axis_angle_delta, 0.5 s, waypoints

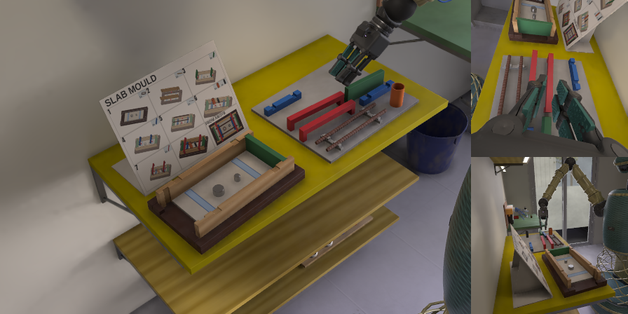R 653 -261 130, 32 62 -72, 89 -45 1, 22. Base. Camera -64 958 1141, 50 -54 -68, -77 -63 -7

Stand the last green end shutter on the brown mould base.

position: -0.9 -7.5 -2.8; rotation: 0.01 0.04 1.00 10.5
base: 0.0 0.0 0.0
